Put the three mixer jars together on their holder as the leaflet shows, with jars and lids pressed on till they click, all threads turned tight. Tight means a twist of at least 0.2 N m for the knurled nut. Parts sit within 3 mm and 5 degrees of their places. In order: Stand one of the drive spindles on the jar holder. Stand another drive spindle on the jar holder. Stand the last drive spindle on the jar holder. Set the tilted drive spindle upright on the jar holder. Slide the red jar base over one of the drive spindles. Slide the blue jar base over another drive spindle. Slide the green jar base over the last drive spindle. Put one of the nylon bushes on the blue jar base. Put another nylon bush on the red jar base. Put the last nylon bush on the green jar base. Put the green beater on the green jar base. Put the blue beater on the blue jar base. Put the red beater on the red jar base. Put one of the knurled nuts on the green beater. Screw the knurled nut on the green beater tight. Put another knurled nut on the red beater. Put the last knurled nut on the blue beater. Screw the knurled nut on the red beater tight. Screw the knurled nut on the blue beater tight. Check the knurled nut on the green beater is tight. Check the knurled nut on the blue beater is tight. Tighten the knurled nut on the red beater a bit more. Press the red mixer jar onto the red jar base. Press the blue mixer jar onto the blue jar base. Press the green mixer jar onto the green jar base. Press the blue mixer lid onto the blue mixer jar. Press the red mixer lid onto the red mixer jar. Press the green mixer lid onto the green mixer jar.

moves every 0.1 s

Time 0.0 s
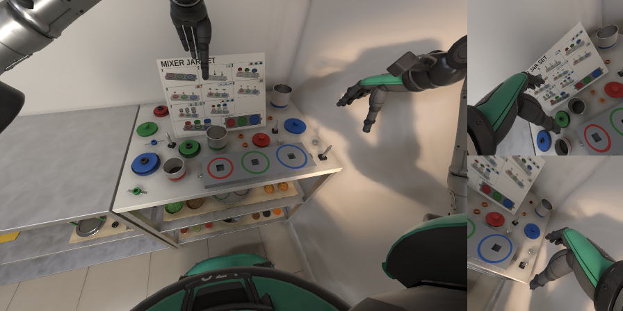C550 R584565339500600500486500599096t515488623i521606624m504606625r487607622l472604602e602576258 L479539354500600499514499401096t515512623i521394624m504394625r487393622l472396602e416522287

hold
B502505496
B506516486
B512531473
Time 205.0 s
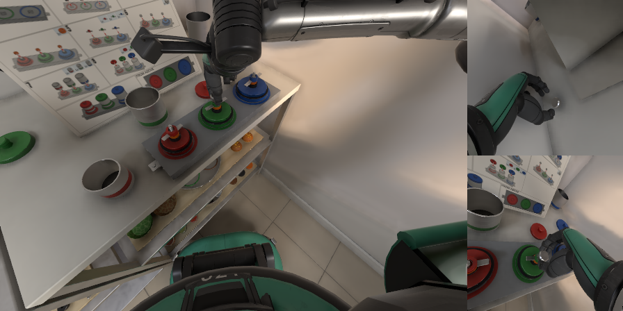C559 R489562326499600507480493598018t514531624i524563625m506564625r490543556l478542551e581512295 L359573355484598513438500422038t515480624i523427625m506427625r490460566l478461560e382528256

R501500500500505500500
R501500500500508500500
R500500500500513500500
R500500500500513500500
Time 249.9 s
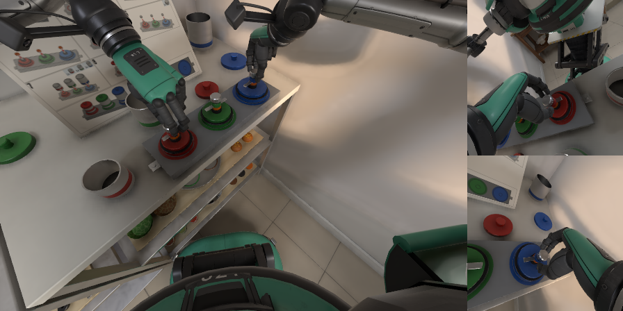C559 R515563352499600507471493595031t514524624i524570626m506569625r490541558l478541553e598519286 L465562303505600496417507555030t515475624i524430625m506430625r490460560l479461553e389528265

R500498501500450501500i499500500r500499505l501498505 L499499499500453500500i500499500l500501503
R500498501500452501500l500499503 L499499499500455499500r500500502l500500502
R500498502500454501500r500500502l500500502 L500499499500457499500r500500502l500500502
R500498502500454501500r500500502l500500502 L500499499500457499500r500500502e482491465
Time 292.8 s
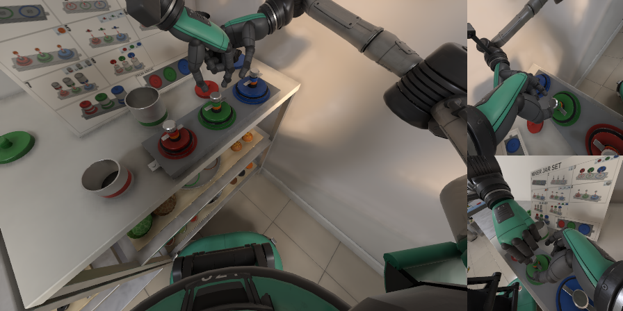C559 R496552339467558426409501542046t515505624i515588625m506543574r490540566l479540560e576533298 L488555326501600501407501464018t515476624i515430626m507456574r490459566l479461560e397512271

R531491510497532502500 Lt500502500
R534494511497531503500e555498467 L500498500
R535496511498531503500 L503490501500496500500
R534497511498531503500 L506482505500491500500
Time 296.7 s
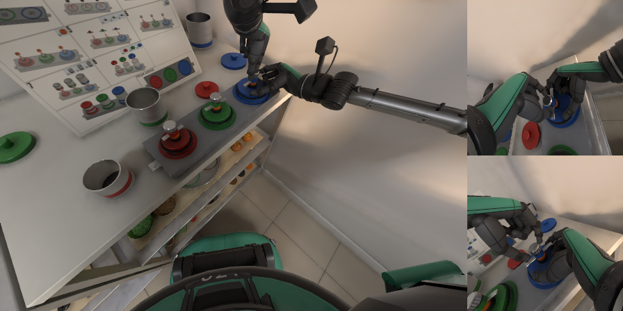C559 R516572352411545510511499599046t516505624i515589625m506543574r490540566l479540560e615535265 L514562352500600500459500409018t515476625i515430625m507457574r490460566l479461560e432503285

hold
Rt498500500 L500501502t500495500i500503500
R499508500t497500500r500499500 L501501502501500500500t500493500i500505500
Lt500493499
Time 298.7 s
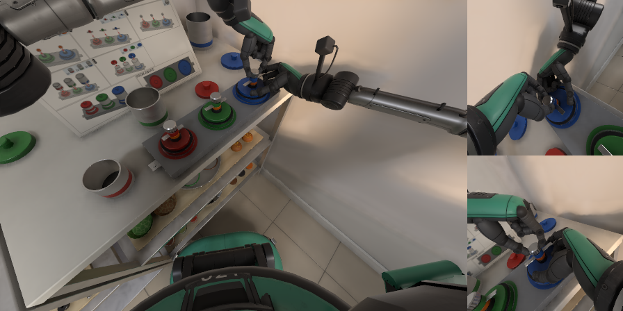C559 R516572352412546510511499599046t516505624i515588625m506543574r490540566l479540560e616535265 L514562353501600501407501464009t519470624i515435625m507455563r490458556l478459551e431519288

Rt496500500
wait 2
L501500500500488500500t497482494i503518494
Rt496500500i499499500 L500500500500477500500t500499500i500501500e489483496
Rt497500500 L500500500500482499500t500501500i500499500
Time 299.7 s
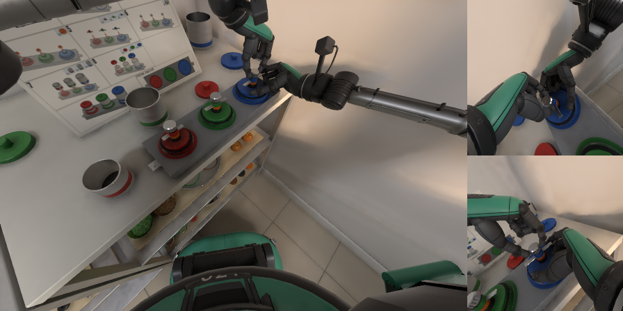C559 R516572352412546510511498599046t517505625i515588625m506543574r490540566l479540560e615535265 L514562353501600501417501445016t519474625i515431625m507455563r490457556l478458551e428515287

Rt497499500r499500501 Lt498506500i500497500m500502507r500501504
Lt497504500i500498500m499502507r500502507l501502506
Rt498499499 Lt498501500m499500506l500501503
Rr500501501 L499501502r500501505l500500503
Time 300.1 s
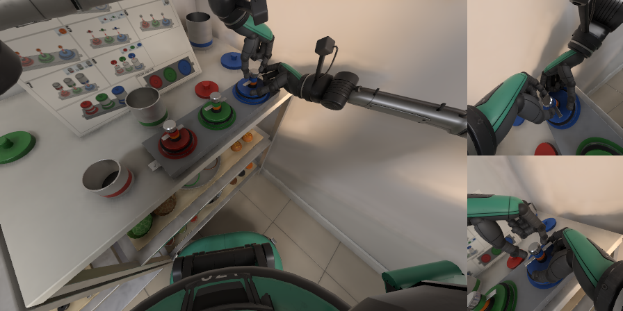C559 R516572352412546510511498599046t517505624i515588625m506543574r489540566l479540560e615535265 L514562353501600501417501445021t516479625i515428626m506457572r490460563l478460556e428515287

L499501503m500500502r500500502l500500502
Lt499499500m500499502r500500502
Rr501500501l500499500
Rt498499500 L500501501l501500501
Rr501500502
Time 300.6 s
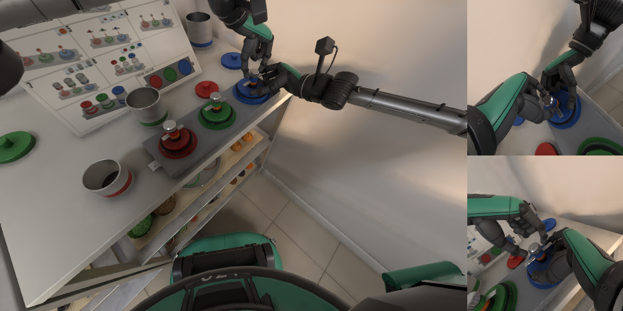C559 R516572352412546511511498599046t517505624i515588625m506543574r490540566l478539560e615536265 L514562353501600501417501445021t515478625i515428626m506456574r490460566l478460559e429515287

R500506500t498497500i499502499 L500499501
R501501499498501501500t498496500 L500495501l500501501
R505496499i499503500 L500491501
R512492499 L500487501
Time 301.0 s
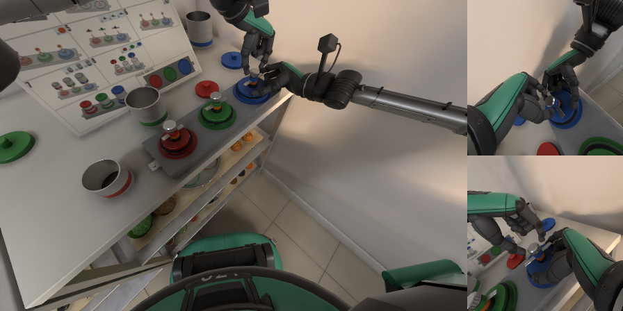C559 R518571351412546511512500599051t516502624i514591625m506543574r490540567l478539560e616535263 L514559353501600501417501445021t515478625i515428626m506456574r490460566l478461560e429514286

R517488498t499500500r500500499 L500484500
R519485497i501500500 L500484499
R517485497t500501500i501499500 L500488499
R514488498 L500494500
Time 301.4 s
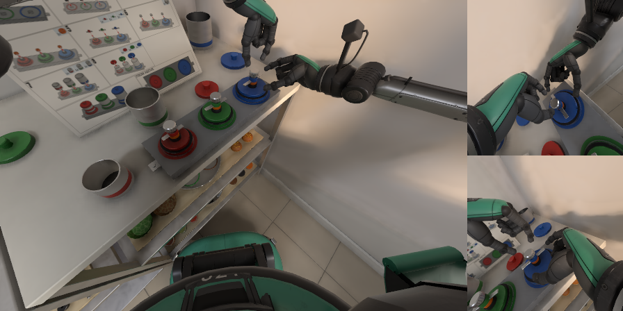C559 R525565351412546511512500599050t515502624i515591625m506543574r490540567l478539560e619530259 L514554353501600501417501445021t515478625i515428626m506456574r490460566l478461560e429512286

R516488498 L500498500
R522484498 L500499500
R528482496
R531484495500499500500
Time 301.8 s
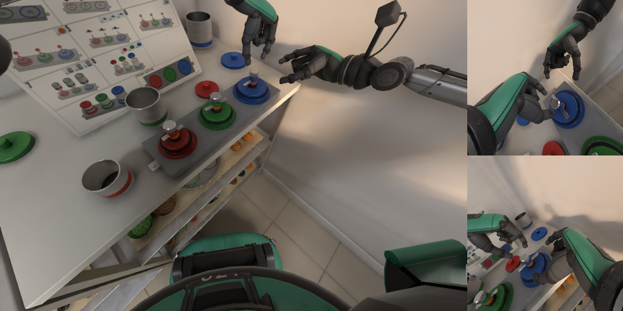C559 R535558349412546511512500599050t515502624i515591625m506543574r490540567l478539560e622527251 L514553353501600501417501445021t515478625i515428626m506456574r490460566l478461560e429511286

R529487495
R524490496
R516493498
hold
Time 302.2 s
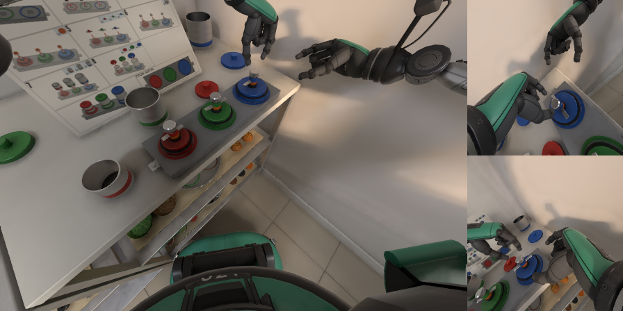C559 R544555348412546511512500599050t515502624i515591625m506543574r490540567l478539560e624526244 L514553353501600501417501445021t515478625i515428626m506456574r490460566l478461560e429511286

hold
hold
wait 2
L500499498
hold
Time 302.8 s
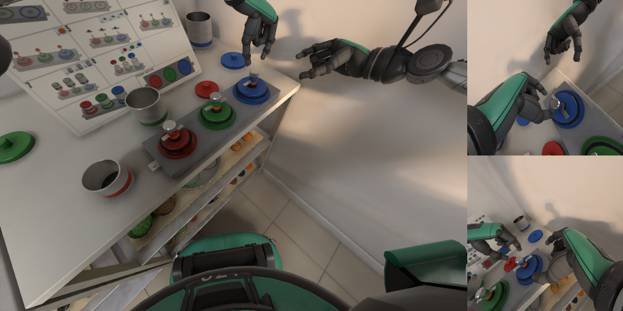C559 R544555348412546511512500599050t515502624i515591625m506543574r490540567l478539560e624526244 L514553353501600501417501445021t515478625i515428626m506456574r490460566l478461560e429511286

hold
hold
R507486491
R513473483
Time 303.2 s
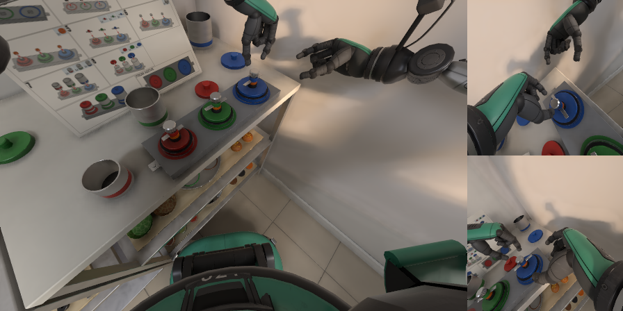C559 R545553347412546510512500599050t515502624i515591625m506543574r490540567l478539560e624525242 L514553352501600501417501445021t515478625i515428626m506456574r490460566l478461560e429511285

R516469477e505499471
R516474477e503502471 Le500496499
R515480480
R511485485
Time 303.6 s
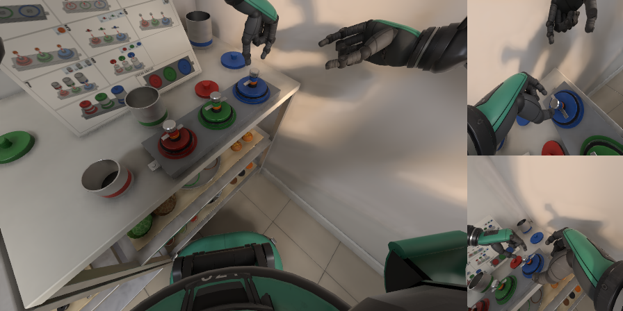C559 R551542339412546511512500599050t515502624i515591625m506543574r490540567l478539560e625525231 L514553352501600501417501445021t515478625i515428626m506456574r490460566l478461560e429510286

R506493491
hold
hold
hold
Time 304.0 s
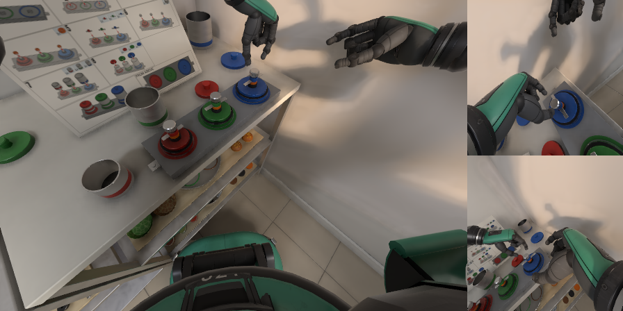C559 R553540336412546511512500599050t515502624i515591625m506543574r490540567l478539560e625525228 L514553352501600501417501445021t515478625i515428626m506456574r490460566l478461560e429510285

R504496499499500493500 L500490500
R507492498499499486500 L500481499
R508489498498499478500 L501473499
R508489498497500473500 L500471499
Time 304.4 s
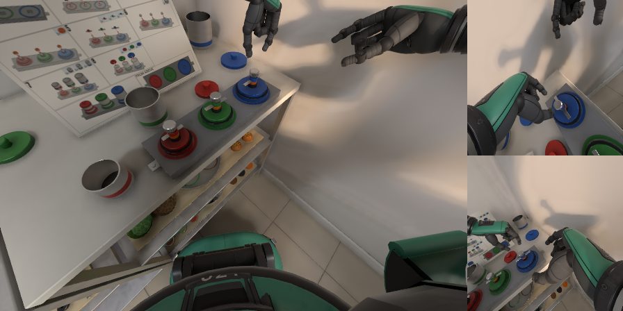C559 R556538335421561509511500599050t515502624i515591625m506543574r490540567l478539560e625524230 L514547352501600501417501445021t515478625i515428626m506456574r490460566l478461560e430508285

R508488499497501470500 L500473500
R507488499497500468500 L500481500
R507489499496500468500 L500490500
R507489499496500469500
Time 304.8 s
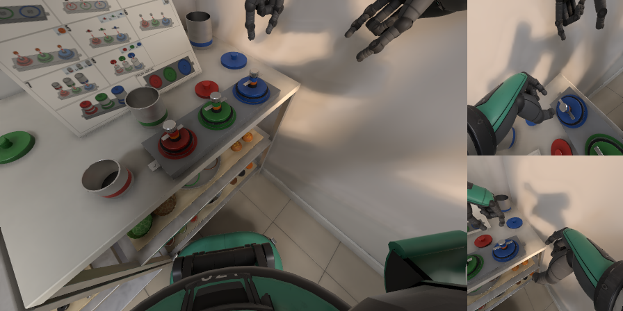C559 R561534335456590505511500599050t515502624i515591625m506543574r490540567l478539560e624522241 L514538352501600501417501445021t515478625i515428626m506456574r490460566l478461560e432505285

R506491499497500470500
R505492499497499472500
R505492498497499478500
R505493498498500485500
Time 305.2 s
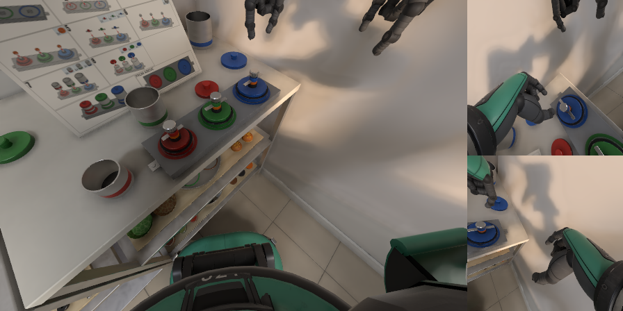C559 R565531334493600501511500599050t515502624i515591625m506543574r490540567l478539560e621520255 L514538352501600501417501445021t515478625i515428626m506456574r490460566l478461560e432505285

R504496499499500492500
R501499499e500496501
hold
hold
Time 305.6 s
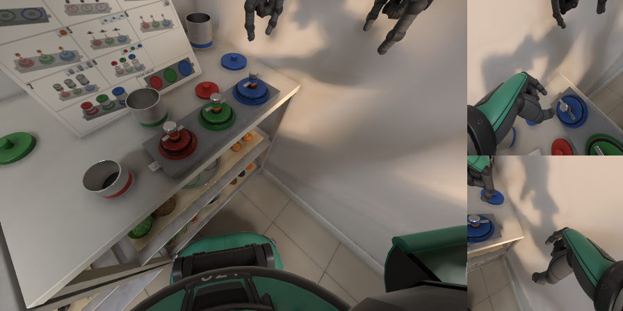C559 R566530334500600500511500599050t515502624i515591625m506543574r490540567l478539560e620520257 L514539353501600501417501445021t515478625i515428626m506456574r490460566l478461560e432505285

hold
B500499506
B501498515
B502496527
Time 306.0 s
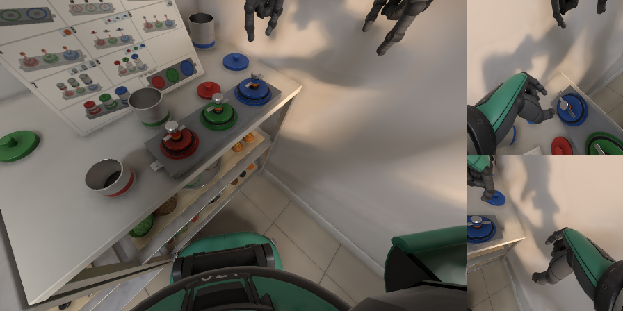C559 R566531334500600500511500599050t515502624i515591625m506543574r490540567l478539560e620520257 L514539353501600501417501445021t515478625i515428626m506456574r490460566l478461560e432505285

B502494537
B502492548
B503491556
B504490564
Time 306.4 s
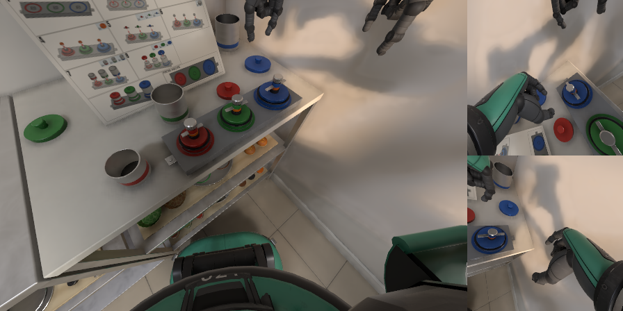C559 R566531334500600500511500599050t515502624i515591625m506543574r490540567l478539560e620520257 L514539353501600501417501445021t515478625i515428626m506456574r490460566l478461560e432505285

B504489570
B505488576
B505487579
B505487581
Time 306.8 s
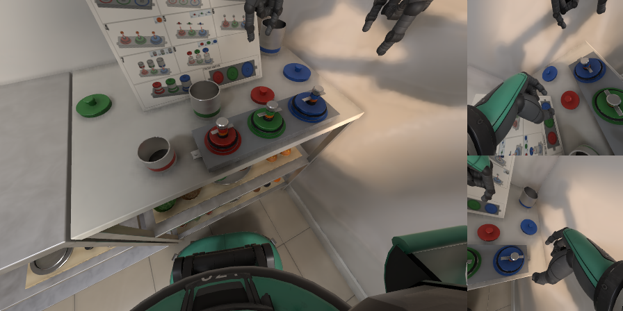C559 R566531334500600500511500599050t515502624i515591625m506543574r490540567l478539560e620520257 L514539353501600501417501445021t515478625i515428626m506456574r490460566l478461560e432505285

B505488581
B505488580
B504488577
B504489573
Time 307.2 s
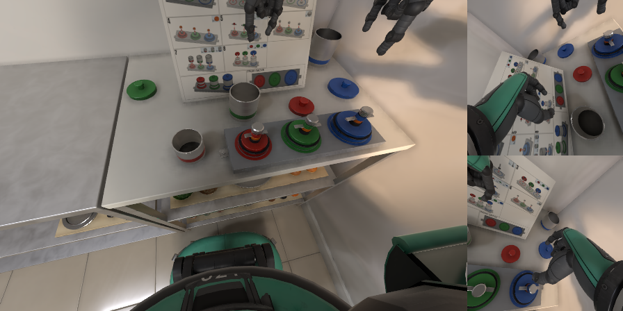C559 R566531334500600500511500599050t515502624i515591625m506543574r490540567l478539560e620520257 L514539353501600501417501445021t515478625i515428626m506456574r490460566l478461560e432505285

B504490566
B504491558
B503492550
B502493541
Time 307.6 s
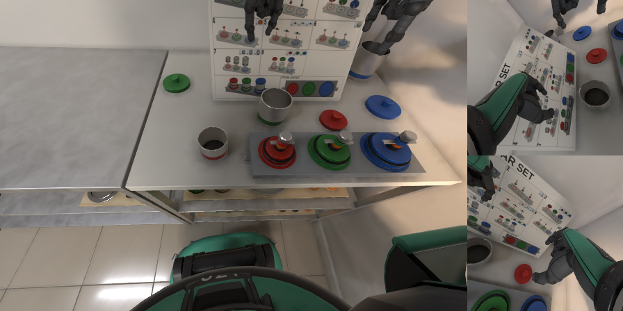C559 R566531334500600500511500599050t515502624i515591625m506543574r490540567l478539560e619520259 L514539353501600501417501445021t515478625i515428626m506456574r490460566l478461560e431505284

B501495530
B501497519
hold
hold
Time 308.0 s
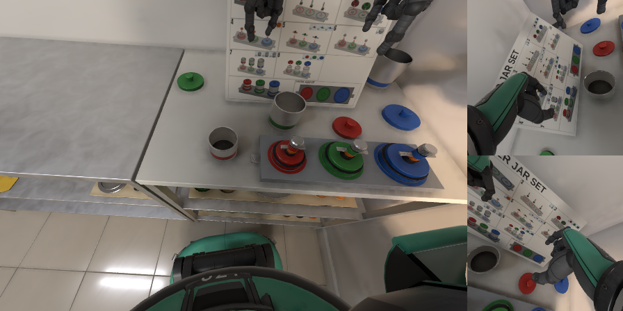C559 R566530334500600500511500599050t515502624i515591625m506543574r490540567l478539560e620520257 L514539353501600501417501445021t515478625i515428626m506456574r490460566l478461560e432505285

hold
hold
hold
hold
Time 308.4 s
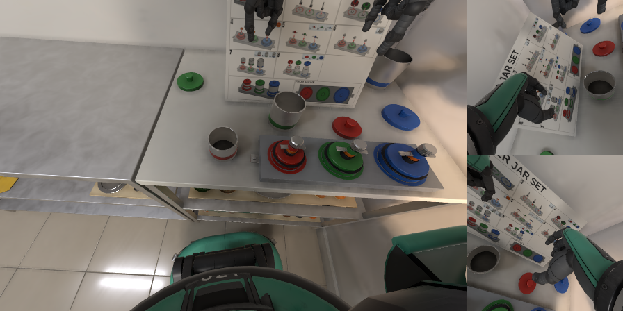C559 R566531334500600500511500599050t515502624i515591625m506543574r490540567l478539560e620520257 L514539353501600501417501445021t515478625i515428626m506456574r490460566l478461560e432505285

R494503493500495500500t500508500i500494500 L502505488498499498500t500504500i500496500
R488507485500489500500t500513500i500488500 L504510475494497496500
R485508482500480500500t500513500i500487500 L505514465488494492500
R486508483500473500500t500512500i500488500 L506516461483491487500e474510496
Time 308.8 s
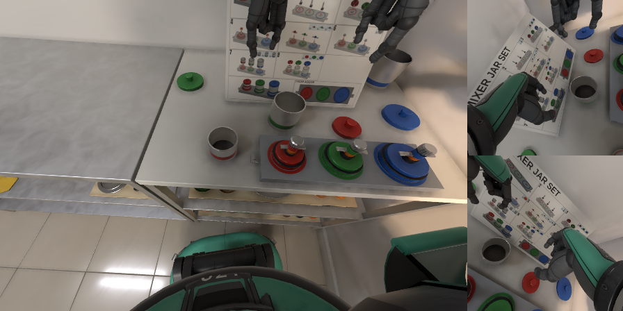C559 R561533329500600500490500599031t515515624i515578625m506543574r490540567l478539560e621521253 L516543342510599489421501439027t515482625i515424626m506456574r490460566l478461560e426507284

R487508485500470500500t500501500i500498500 L506519459480489484500
R488507487500469500500t500510499i501489498m500500499r500500498l501501498 L505519459479489482500
R488506487500469500500t500501500i500496500m500500501r499500500l501500500 L505519458480489481500
R488506487500469501500t500503500m500500501 L505519458481489481500
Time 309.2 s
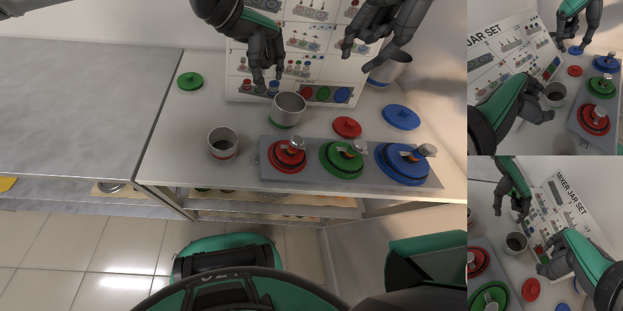C559 R557536324501600500452500588020t515522624i516570624m506543574r490540566l479539559e623521247 L519550325534589468431501428027t515482625i515424626m506456574r490460566l478461560e412515281

R489506486500469501500t500504500i500496500m500501500r499500500 L505520458482489480500e469522486
R489507486500468500500t501517497i502484496m500500497r500500497l500501498 L505520458483489479500
R489507486500468500500t500500501i500499500m499500500r501500500l500501500 L505520460485490481500
R488507487499469500500i499507501m500500501l500500501 L504519465488492484500
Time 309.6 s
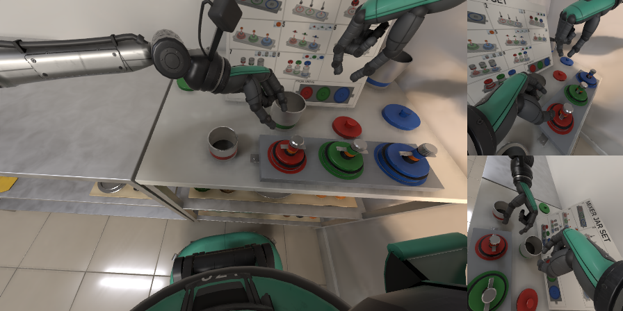C559 R551539317500600500415500553011t516528624i516564624m506543573r490540565l479540559e623522246 L523558305565563457445500417027t515482625i515424626m506456574r490460566l478461560e400524275

R489506487499469500500r500500501 L503518475492495489500
R489506487500469500500 L502517486496497494500
R489507487500469500500 L501513494498499497500
R488507487500468500500 L501509498
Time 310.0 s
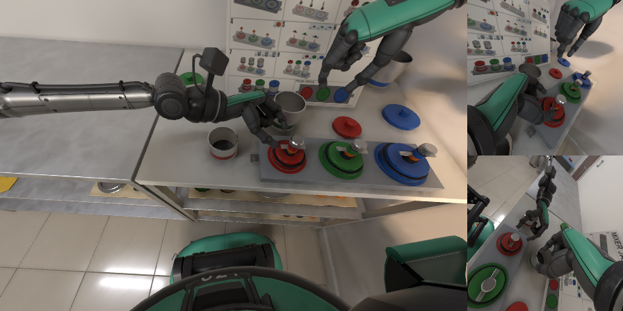C559 R546542311500600500400500510020t515522625i515571625m506544574r490540566l479539560e622523252 L524564300572554456448500414027t515482625i515424626m506456574r490460566l478461560e397528273

R488507487500468500500e494499519 L500504500500500500500
R489507486500469500500
R489506486500469500500
R488507486499469500500
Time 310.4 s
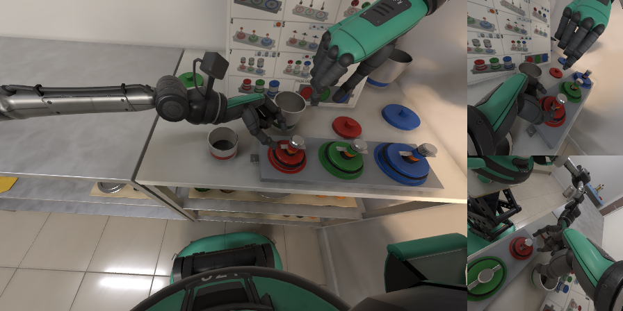C559 R541545306500600500407500464020t515522625i515571625m506544574r490540566l479539560e618523260 L524565300572554457448500414027t515482625i515424626m506456574r490460566l478461560e397529273

R488507487500469500500
R489507487500469500500
R489507487500469500500
R488507487500470500500
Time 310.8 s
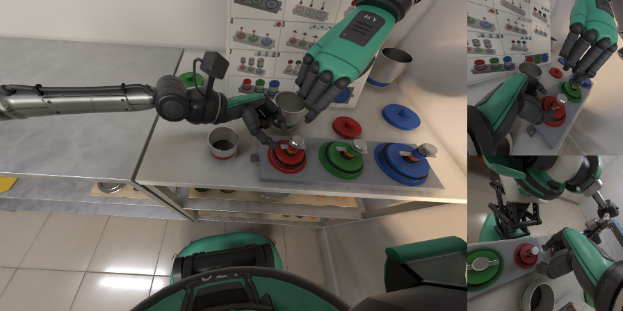C559 R537548301500600500428500430020t515522625i515571625m506544574r490540566l479539560e613524270 L524565300572554456448500414027t515482625i515424626m506456574r490460566l478461560e397529273

R488508487500472500500
R489509487500475499500e484501519
R492511490500482499500e490501512
R495513494500489500500
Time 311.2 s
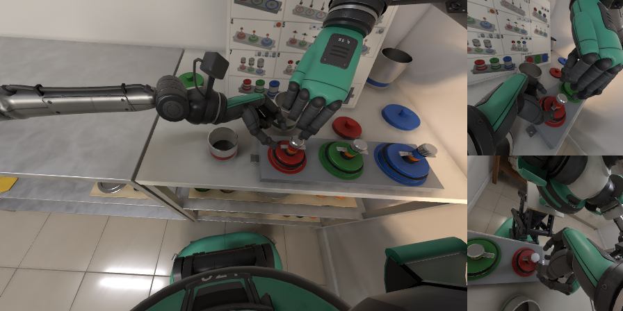C559 R533552296500600500458501409020t515522625i515571625m506544574r490540566l479539560e607525278 L524565300572554456448500414027t515482625i515424626m506456574r490460566l478461560e397529273

R498512497
R500507499
R500503500500500500500
R500501500
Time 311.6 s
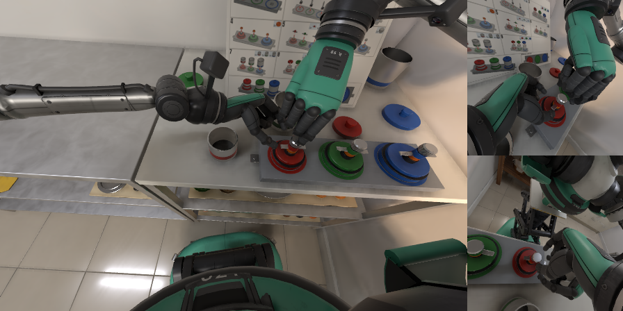C559 R532556295500600500462500408020t515522625i515571625m506544574r490540566l479539560e607527278 L524565300572554456448500414027t515482625i515424626m506456574r490460566l478461560e397529273

hold
hold
hold
R500503499500501500500t500502499i500499500 L504503497e504495503
R499507498500502500500 L509507494
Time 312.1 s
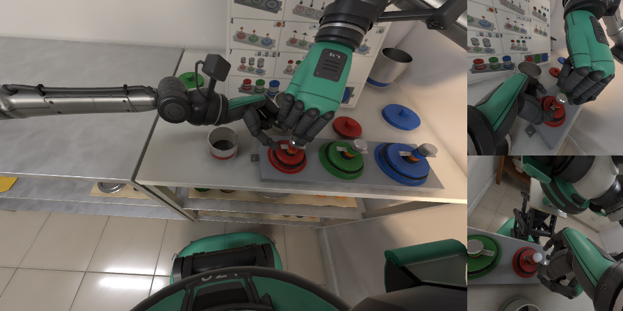C559 R532557295500600500461500408019t515523624i515571625m506544574r490540566l479539560e607527278 L525566299572554457448500414027t515482625i515424626m506456574r490460566l478461560e398528273

R499510499t500501500 L512510492
R500511500 L512511492
R500510500 L512510493
R500507500 L510508494
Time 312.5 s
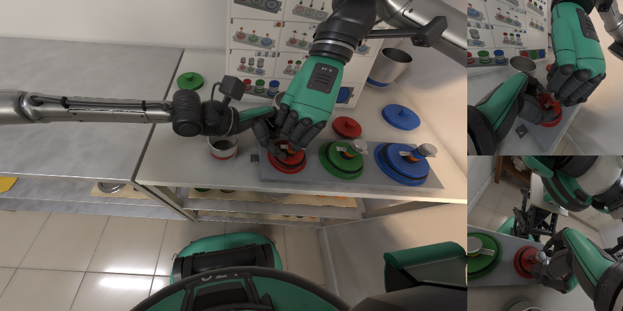C559 R532561295500600500460500408019t515524625i515570625m506544574r490540566l479539560e607528277 L530570296572554456448500414027t515482625i515424626m506456574r490460566l478461560e401529276

R500504500 L507505495
R500502499 L504502497
hold
L501502499
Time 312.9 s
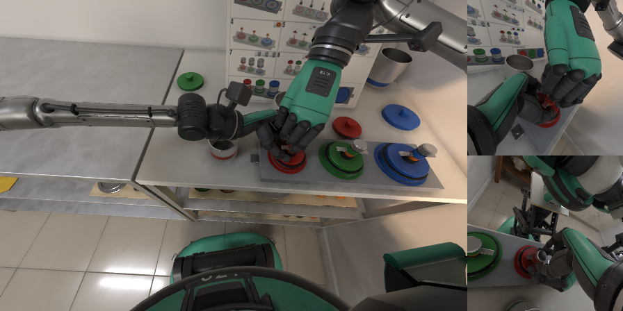C559 R532562295500600500460500408019t515524625i515570625m506544574r490540566l479539560e608529277 L532571295572554457448500414027t516482625i515424626m506456574r490460566l478461560e403532276

hold
Lt498500499
hold
L500504500
L500506500t497500500
L500507500i499500500
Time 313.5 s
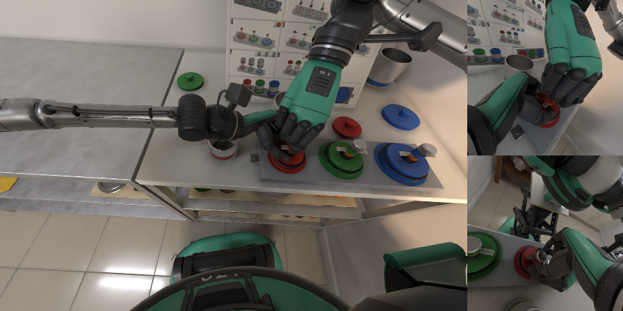C559 R532562295500600500460500408019t515524625i515570625m506544574r490540566l479539560e608529277 L532571296572554457449501414027t517482624i516425625m506456574r490460566l478461560e403533276

hold
Lt495499500
hold
Lt494499500
hold
L500507499i498500500
R502500501499501500500 L500508499t493499499
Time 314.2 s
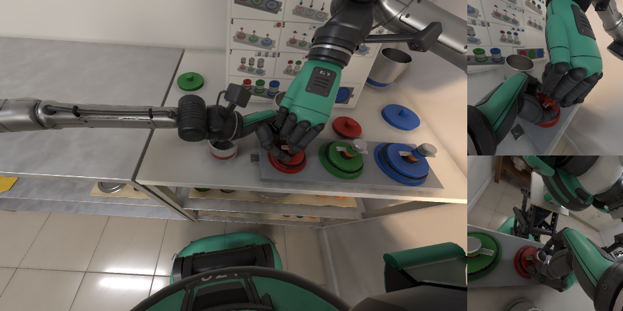C559 R532562295500600500460500408019t515524625i515570625m506544574r490540566l479539560e608529277 L532571296573554457448501414027t517482624i516424626m506456574r490460566l478461560e403533276

hold
R502500501 L501508500t492499499i497500499
hold
Lt491499500
Lt494498500i499501500
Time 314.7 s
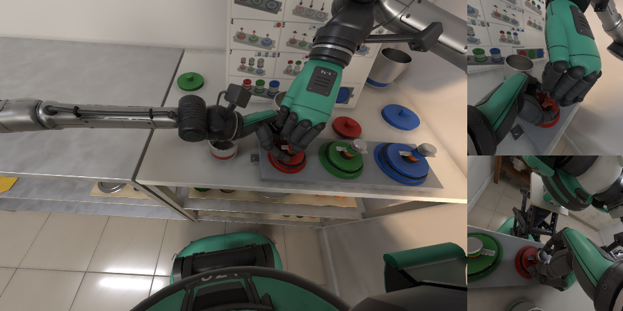C559 R532562295500600499459499409019t515524625i515570625m506544574r490540566l479539560e608529277 L532571296573553457448501414027t517482624i515424625m506456574r490460566l478461560e403533276

Lt498493500i501507500m500500499r500500499l501499499
Lt499486498i501513498m500500497r500500497l501499497
Rt500505500i500496501 Lt499484497i501516497
Ri500490501 Lt497492498i499509498m500500497r500500497l501500497
